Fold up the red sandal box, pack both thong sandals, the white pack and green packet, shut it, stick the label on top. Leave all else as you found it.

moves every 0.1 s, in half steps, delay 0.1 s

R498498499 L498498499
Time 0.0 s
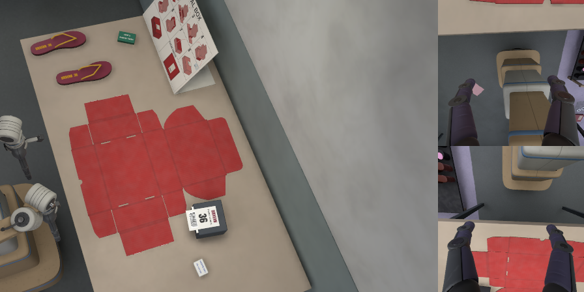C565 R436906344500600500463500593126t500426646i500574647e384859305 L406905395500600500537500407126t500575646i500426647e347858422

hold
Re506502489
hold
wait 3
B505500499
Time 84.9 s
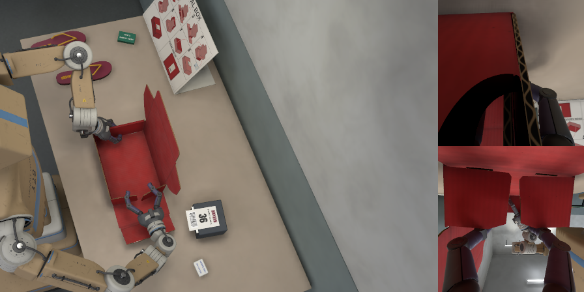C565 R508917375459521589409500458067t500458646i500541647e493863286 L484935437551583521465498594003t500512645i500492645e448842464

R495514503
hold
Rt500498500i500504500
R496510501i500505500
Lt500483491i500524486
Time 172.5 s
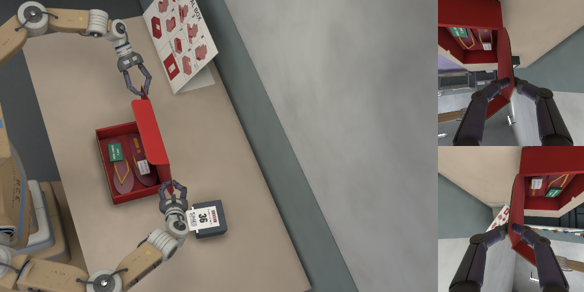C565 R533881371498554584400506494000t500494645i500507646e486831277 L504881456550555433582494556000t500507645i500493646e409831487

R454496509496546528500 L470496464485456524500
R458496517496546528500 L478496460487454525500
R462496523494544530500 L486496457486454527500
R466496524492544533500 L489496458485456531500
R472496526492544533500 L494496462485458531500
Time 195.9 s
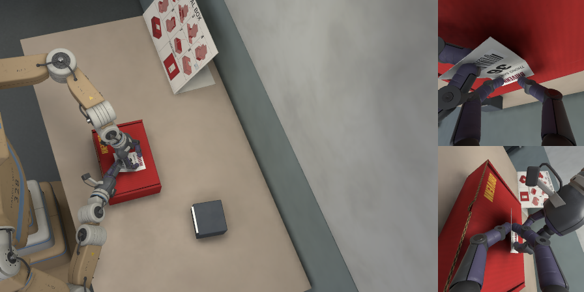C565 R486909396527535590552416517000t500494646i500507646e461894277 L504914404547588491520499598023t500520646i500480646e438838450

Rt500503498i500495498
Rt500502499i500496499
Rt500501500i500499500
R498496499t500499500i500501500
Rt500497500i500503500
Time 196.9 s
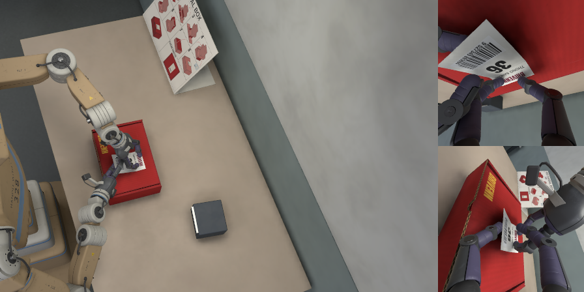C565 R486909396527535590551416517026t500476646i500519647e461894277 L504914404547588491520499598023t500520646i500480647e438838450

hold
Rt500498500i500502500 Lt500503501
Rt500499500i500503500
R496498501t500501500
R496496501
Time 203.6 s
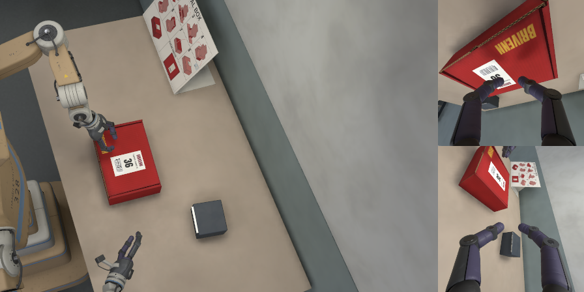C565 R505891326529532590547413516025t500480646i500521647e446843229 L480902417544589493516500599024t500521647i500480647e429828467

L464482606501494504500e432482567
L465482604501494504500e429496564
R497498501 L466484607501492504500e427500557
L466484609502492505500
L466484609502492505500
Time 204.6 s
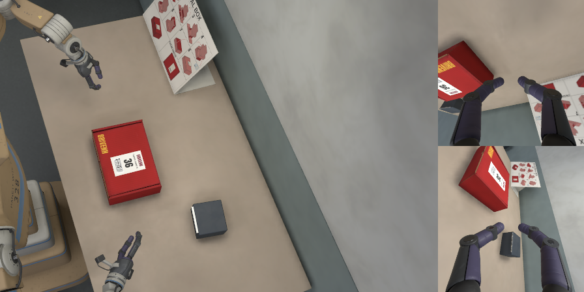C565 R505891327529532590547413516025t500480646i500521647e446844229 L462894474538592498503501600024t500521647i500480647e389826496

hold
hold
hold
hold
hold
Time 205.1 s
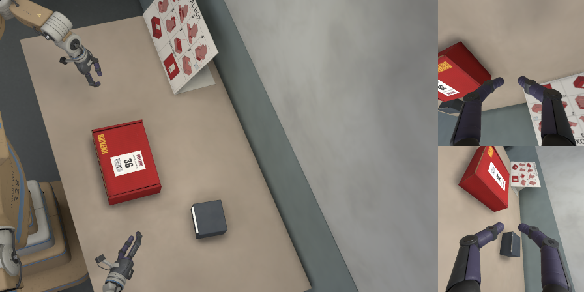C565 R505891326529532590547413516025t500480646i500521647e446844229 L462894474538593499503500600024t500521647i500480647e387826497

hold
hold
hold
hold
hold
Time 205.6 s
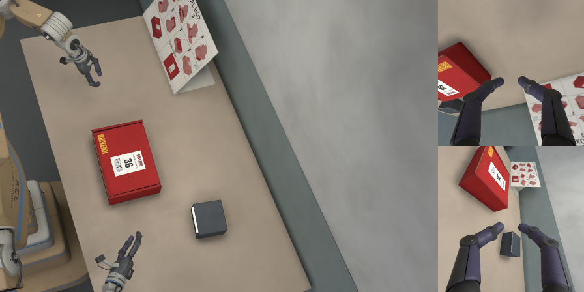C565 R505891326529532590547413516025t500480646i500521647e446844229 L462894474538593499503500600024t500521647i500480647e387826496

done
